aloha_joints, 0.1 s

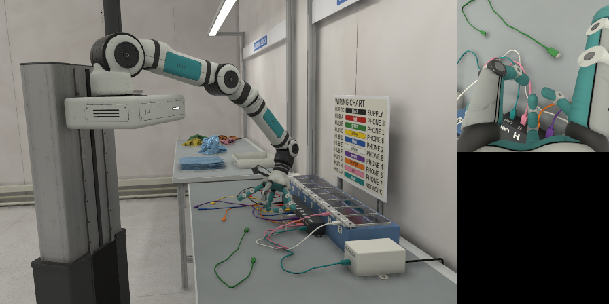R joints -54 94 42 -9 78 -10, 397 403 928, -21 -53 -82, 30 76 -57, 30, tips 0 -23 132, 112 -37 130, 14 19 132, -13 18 132, -112 -36 130. Torso joints 994. Base. Camera 636 -948 1366, -27 95 -16, 96 27 -3
[-0.941, 1.636, 0.735, -0.149, 1.362, -0.183, 0.19, 0.000, -0.023, 0.132, 0.112, -0.037, 0.130, 0.014, 0.019, 0.132, -0.013, 0.018, 0.132, -0.112, -0.036, 0.130, 0.994, 0.000, 0.000, 0.000]

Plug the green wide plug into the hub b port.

[-0.881, 1.594, 0.814, -0.012, 1.316, -0.010, 0.19, 0.000, -0.023, 0.132, 0.112, -0.036, 0.129, 0.014, 0.019, 0.133, -0.013, 0.018, 0.133, -0.112, -0.036, 0.130, 0.994, 0.000, 0.000, 0.000]
